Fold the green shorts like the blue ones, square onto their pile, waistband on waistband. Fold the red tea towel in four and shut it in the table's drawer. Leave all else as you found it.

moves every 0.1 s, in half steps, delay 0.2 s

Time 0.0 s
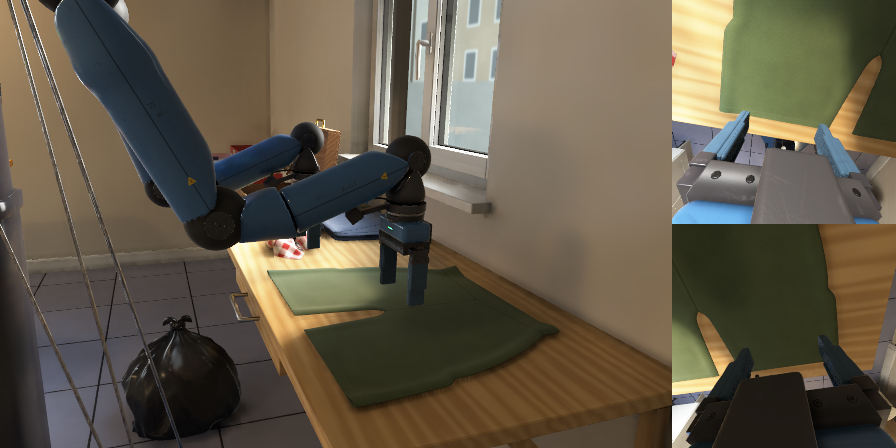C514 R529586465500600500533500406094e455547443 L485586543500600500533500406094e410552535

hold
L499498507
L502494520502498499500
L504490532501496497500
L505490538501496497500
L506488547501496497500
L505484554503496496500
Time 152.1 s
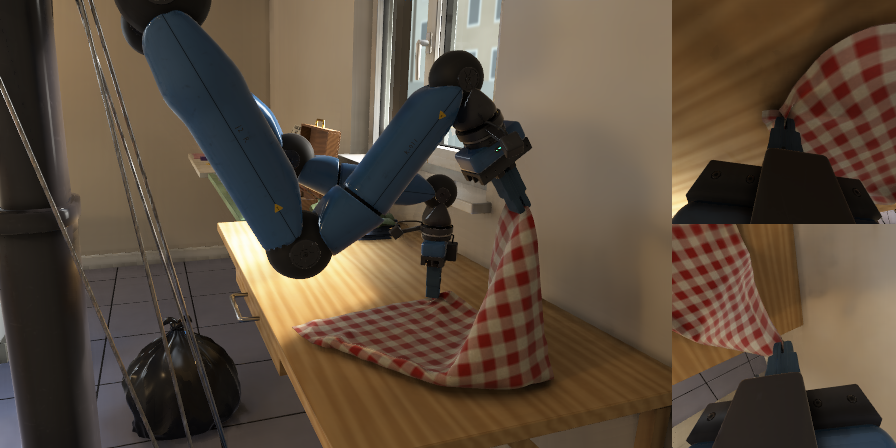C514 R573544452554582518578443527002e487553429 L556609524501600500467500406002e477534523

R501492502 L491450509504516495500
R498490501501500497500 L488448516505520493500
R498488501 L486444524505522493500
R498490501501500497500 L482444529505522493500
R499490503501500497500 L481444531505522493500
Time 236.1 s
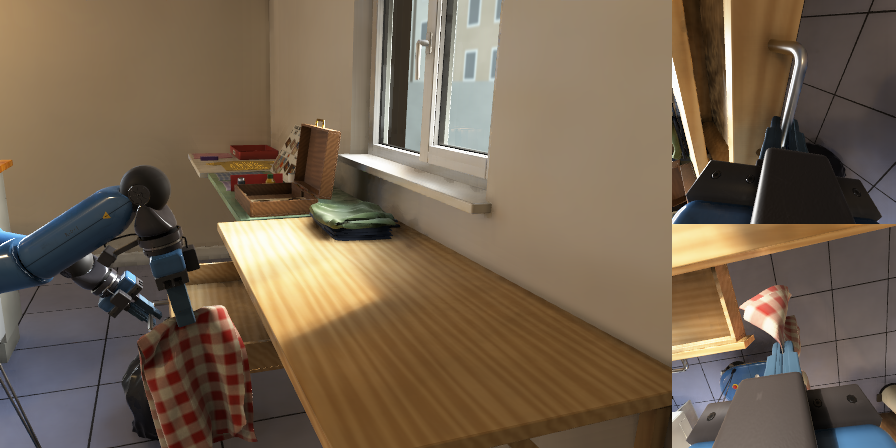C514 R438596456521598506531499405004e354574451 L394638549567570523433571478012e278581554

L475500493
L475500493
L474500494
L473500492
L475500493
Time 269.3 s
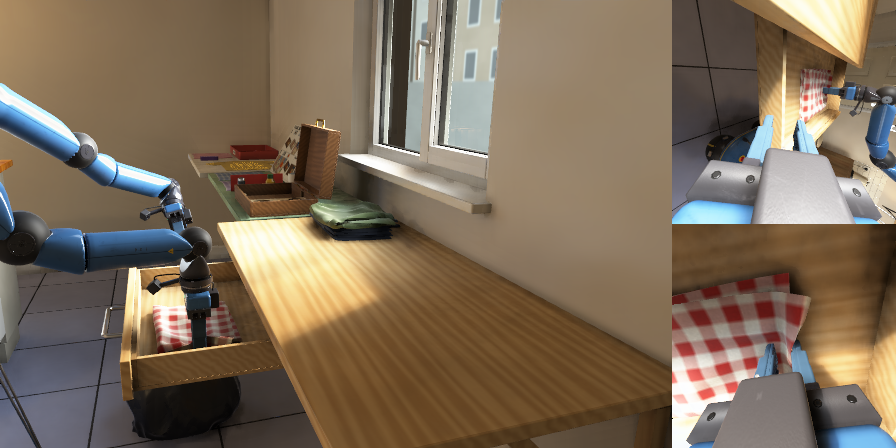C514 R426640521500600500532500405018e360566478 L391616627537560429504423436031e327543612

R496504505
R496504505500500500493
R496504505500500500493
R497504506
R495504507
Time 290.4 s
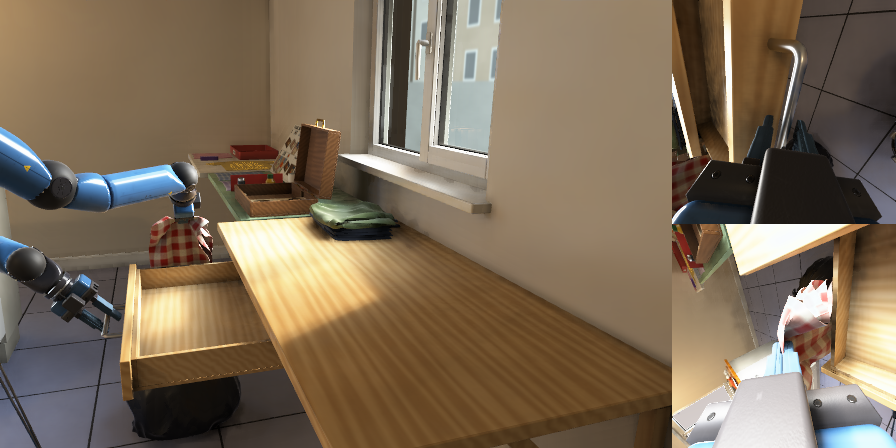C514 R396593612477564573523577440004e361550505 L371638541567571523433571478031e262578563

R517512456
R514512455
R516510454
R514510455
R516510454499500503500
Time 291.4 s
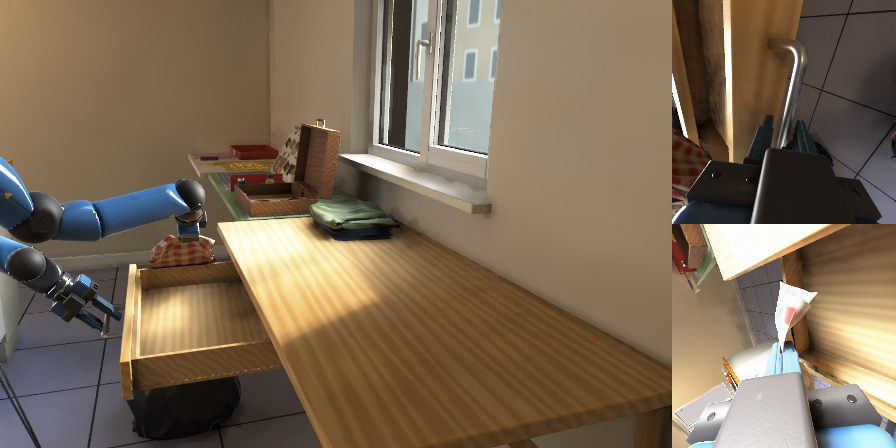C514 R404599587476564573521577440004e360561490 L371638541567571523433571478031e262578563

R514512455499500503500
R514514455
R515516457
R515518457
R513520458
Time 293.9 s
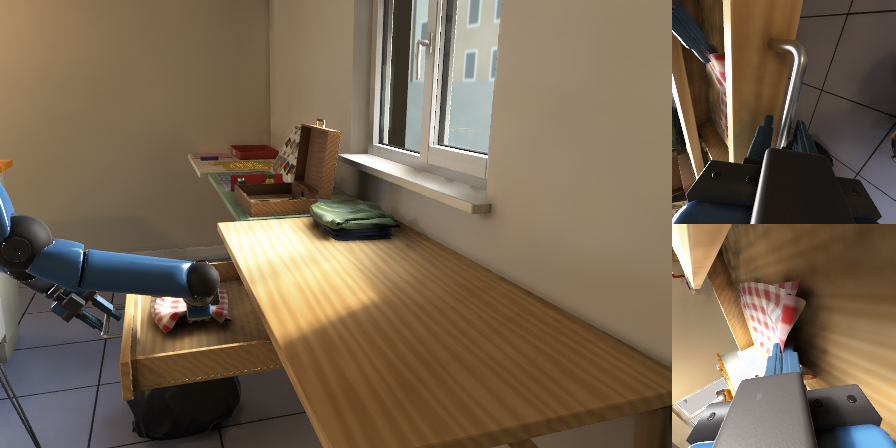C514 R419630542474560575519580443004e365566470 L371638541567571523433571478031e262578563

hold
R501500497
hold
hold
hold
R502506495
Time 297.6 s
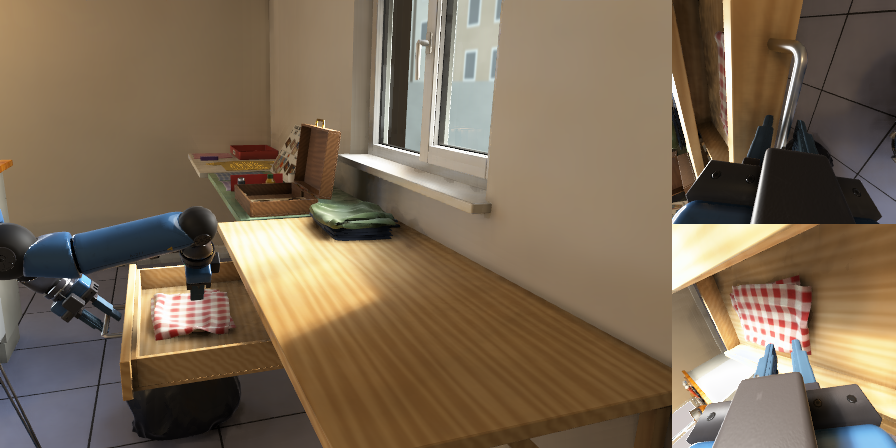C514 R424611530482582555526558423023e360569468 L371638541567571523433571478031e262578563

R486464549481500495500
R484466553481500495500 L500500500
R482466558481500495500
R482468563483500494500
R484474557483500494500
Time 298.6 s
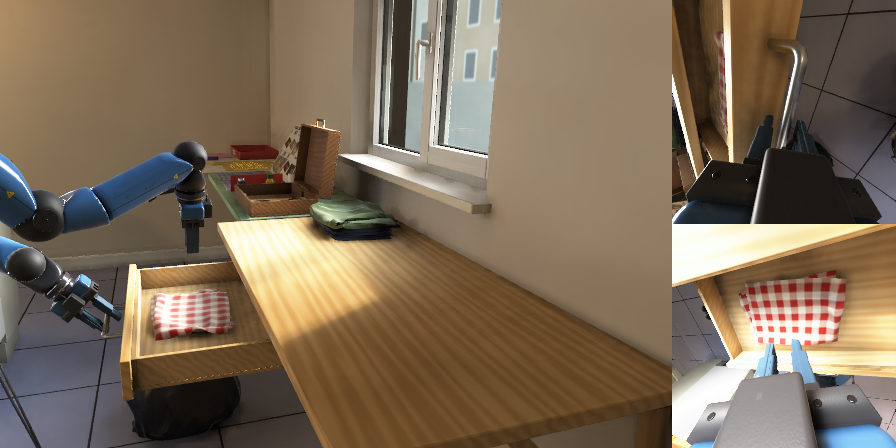C514 R415594557492597524531526408023e363559491 L371638541567571523433571478031e262578563

hold
hold
R503498485501500497503 L500500500500500500490
R507496471499500494506 L500500500500500500480
R508496461498500492500
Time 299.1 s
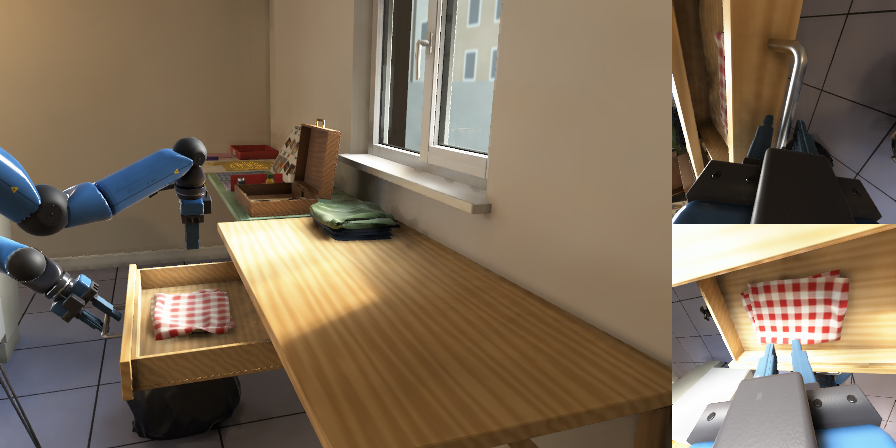C514 R415594559492597523531524408023e364557493 L371638541567571523433571478031e262578563

R509496454498500492511
R510496444497500490500
R513496438496502489507
R514496428496502489500
R515496420495500487507
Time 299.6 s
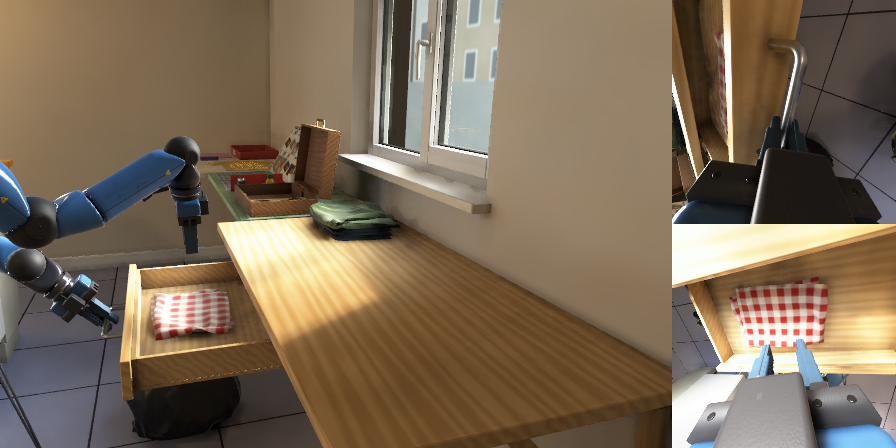C514 R417592548499598521532520408034e361562486 L371638541567571523433571478012e263578563

R515496416496500484500
R515496412496502484507
R514498410494502485500 L505500502
R512498411494502485507 L514500504
R512500411495502487500 L523498508
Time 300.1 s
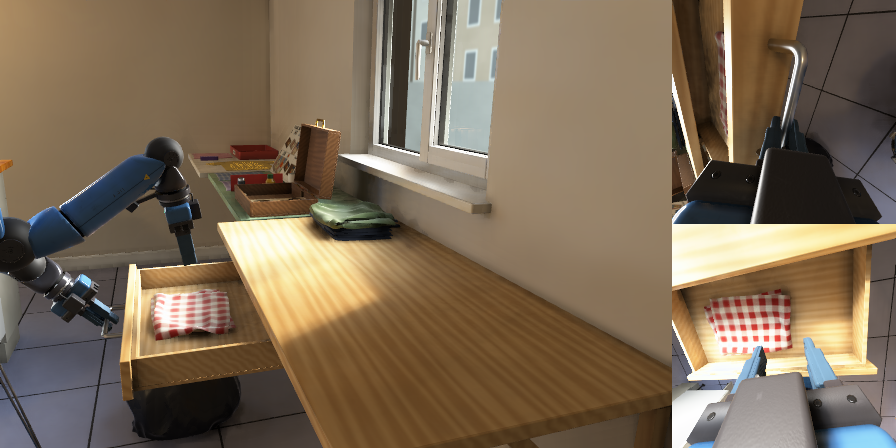C514 R422591523515597518533512406055e353571473 L371638541567571523433571477012e263578563

R512502411495500491507 L528498509
R508502413497500495500 L531498510
R506502412498502497507 L533498509
R506502412496502497500 L535498510
R505504410495502496506 L539498512
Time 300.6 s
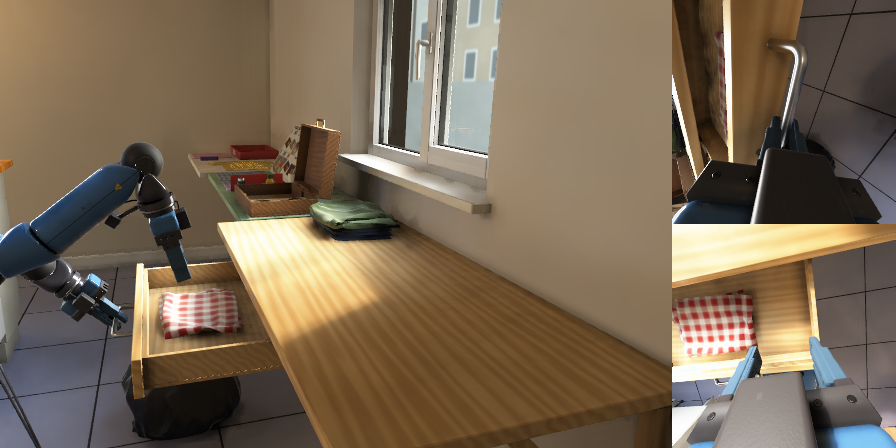C514 R424591499524596514533506406075e347576462 L378638543567571523433570477012e267579559

R502504414 L545498514
R502504418498500497506 L547498515
R502506426498500497500 L550498516
R501506433496502497503 L550498516
R500504443496502497500 L550498516
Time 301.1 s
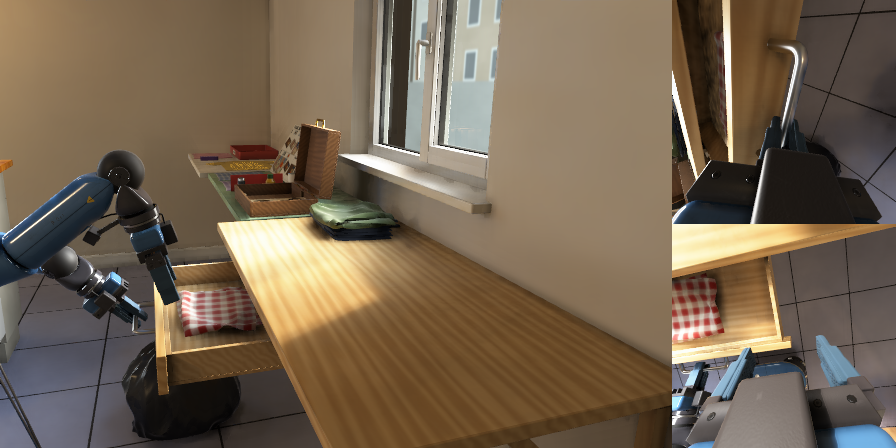C514 R425592477527596512533503406088e343578456 L388638547567571523433570477012e274580555

R499504450498502497503 L550498516
R500504459 L550498516
R500504468 L550498516
R501502481 L550498516
R502502495498500501500 L550498516
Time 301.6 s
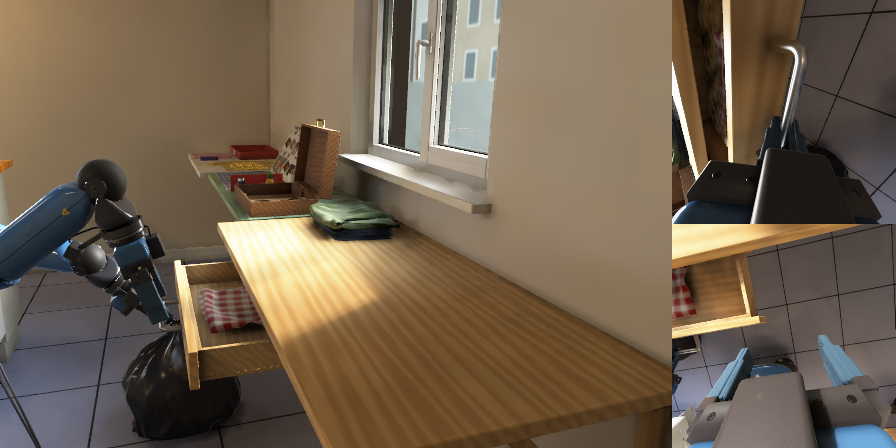C514 R425593462529595511532501405094e340579452 L402638551567571523433570477012e285581552

R500500500 L550498516
L550498516
L549498514
L549498514
L549498514
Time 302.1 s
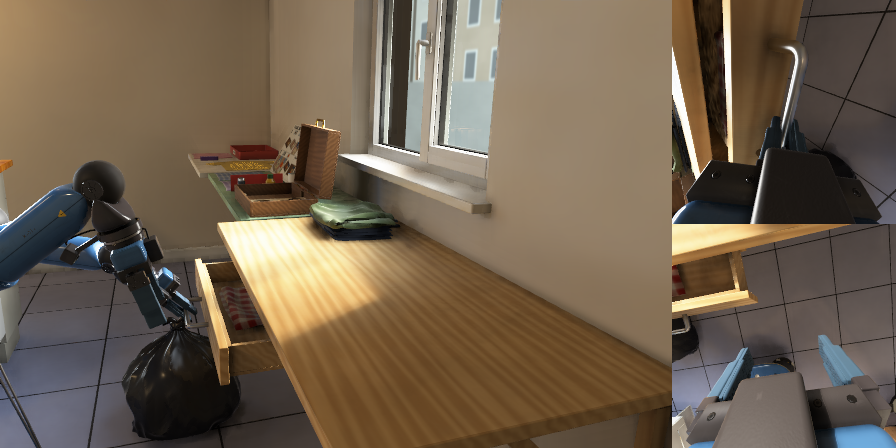C514 R425593460529595510532500405094e340579451 L416638556567571523433570477012e299580551

L549498514
L545498511
L540498510
L535496510
L533498509
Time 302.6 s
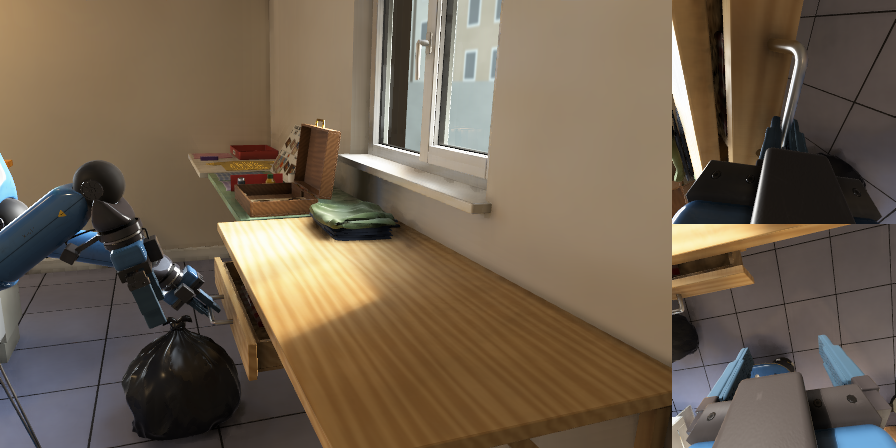C514 R425593460529595510532500405094e340579451 L429638560567571523433570477012e312576551

L530496508
L525496507
L521496504
L518496504
L515496503
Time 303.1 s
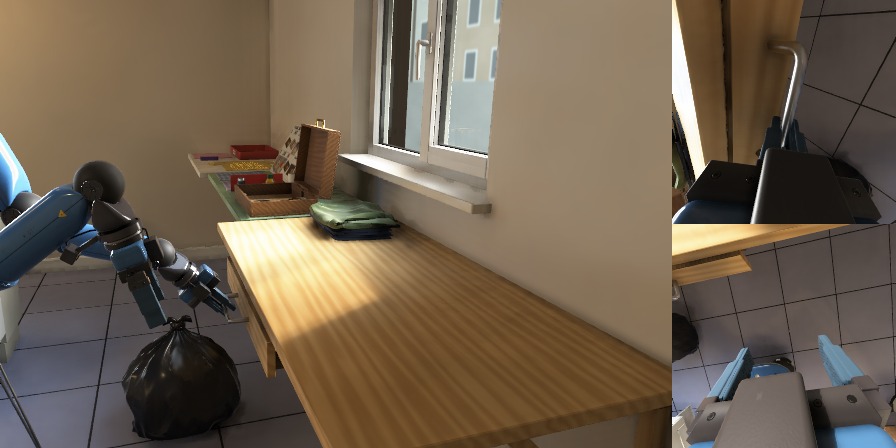C514 R425594460529595510532500405094e340579451 L437638563567571523433570477012e322573551

L513496502
L513496502
L513496502
R500500500 L510496501
L510496501
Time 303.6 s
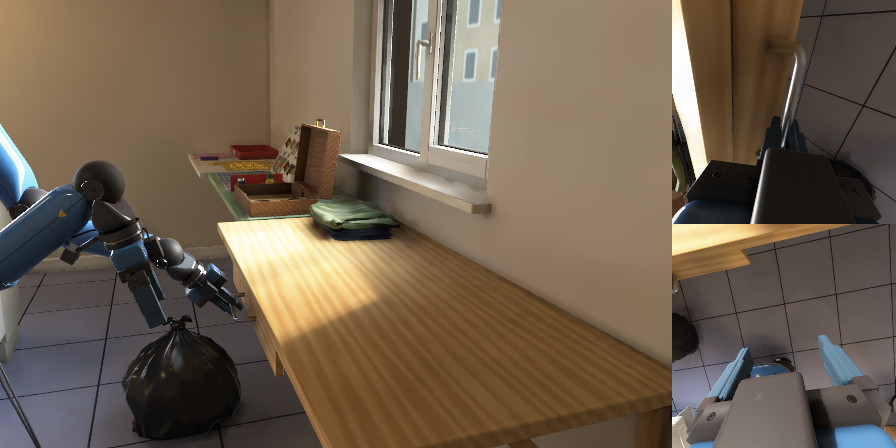C514 R425594460529595510532500405094e340579451 L441638564567571523433570477012e326570552

hold
hold
hold
L499496498499500498519
hold
L498498497
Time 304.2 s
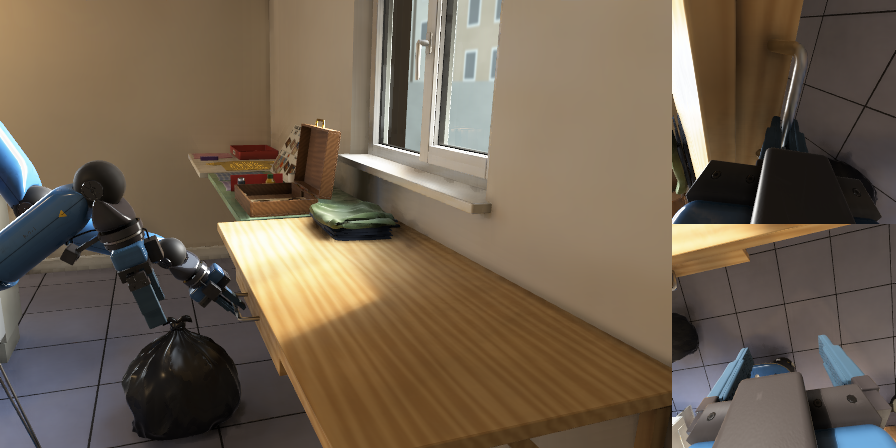C514 R425594460529595510532500405094e340579451 L443638565567571523433570477012e328569552

L496496497
L487494498
L482486496
L475478493
L472470491500500500505
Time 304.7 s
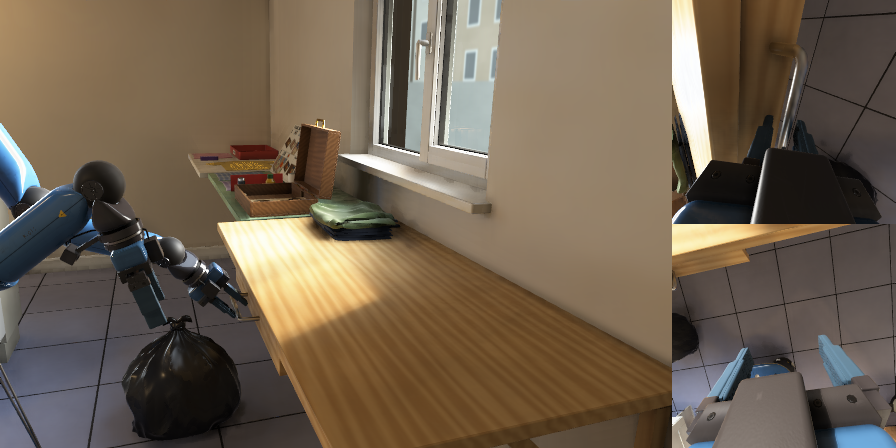C514 R425594460529595510532500405094e340579451 L442637564567571522433571477031e326570552

L471470489
L472472491500500500515
L466466489
L461458488500500500511
L456450488498496501500
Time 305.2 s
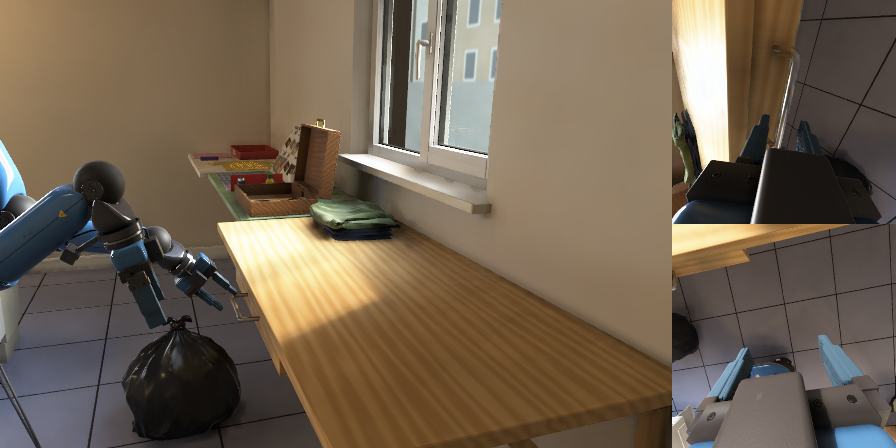C514 R425594460529595510532500405094e340579451 L434629561567571522433571477046e314576551

L454446491495494503511
L453446499492492502500
L455446505492492502511
L454444512490492503500
L453442519490492503510
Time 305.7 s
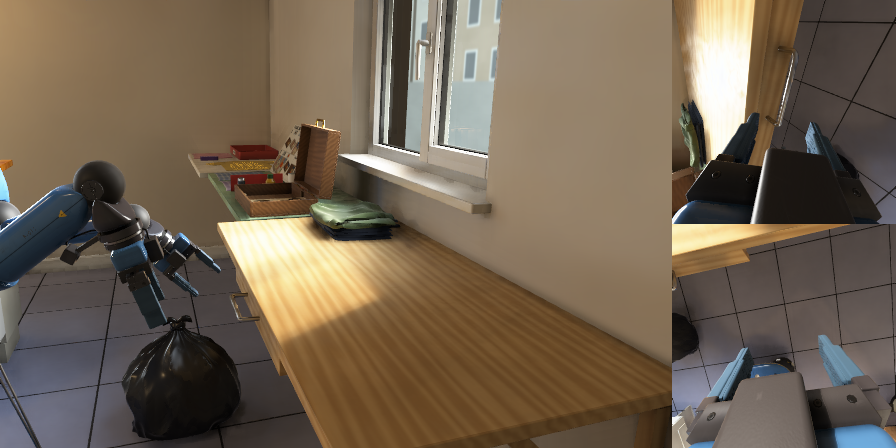C514 R425594460529595510532500405094e340579451 L421615559565572522433569471075e302579551

L455444525493492504500
L460448527493492504505
L470458524495494503500
L479468521497496502500
L489484513
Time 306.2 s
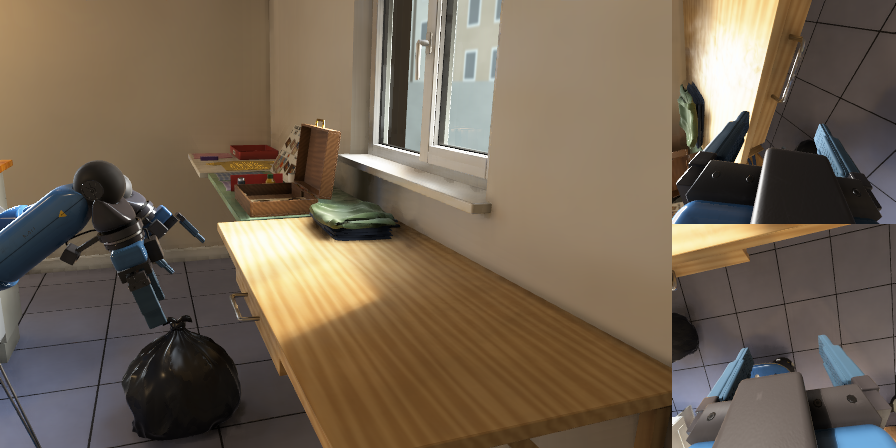C514 R425594460529595510532500405094e340579451 L409600565562576521434564461094e297580553

L497496504498498501500
L500500500
hold
hold
hold
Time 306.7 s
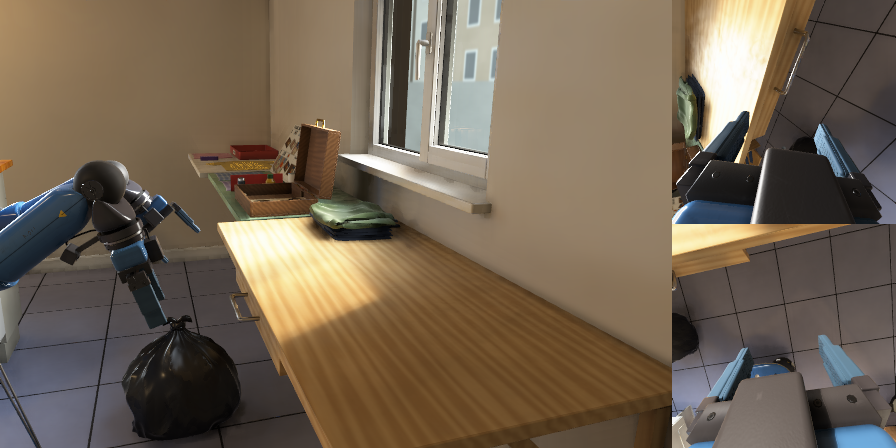C514 R425594460529595510532500405094e340579451 L407597567561577520434563459094e297580553

hold
hold
hold
hold
hold
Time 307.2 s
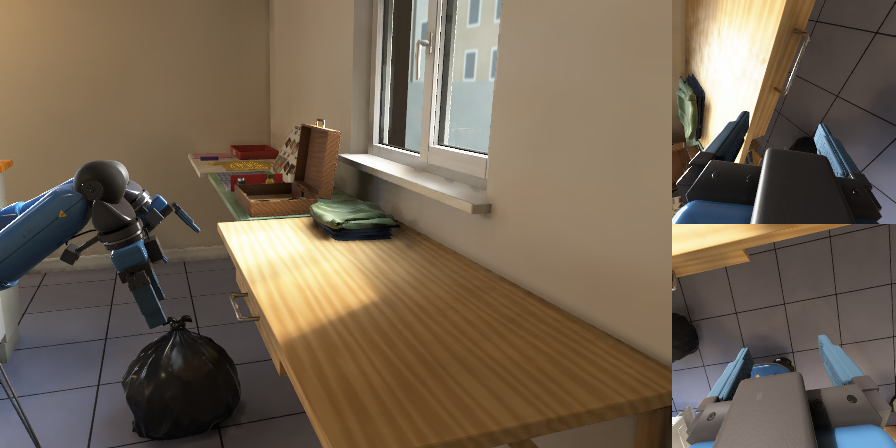C514 R425594460529595510532500405094e340579451 L407597567561577520434563459094e297580553

hold
hold
hold
hold
hold
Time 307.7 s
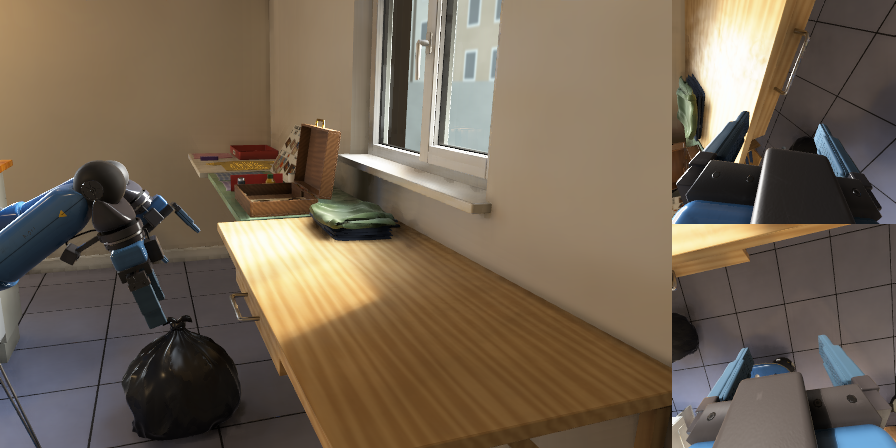C514 R425594460529595510532500405094e340579451 L407597567561577521434563459094e297580553

done
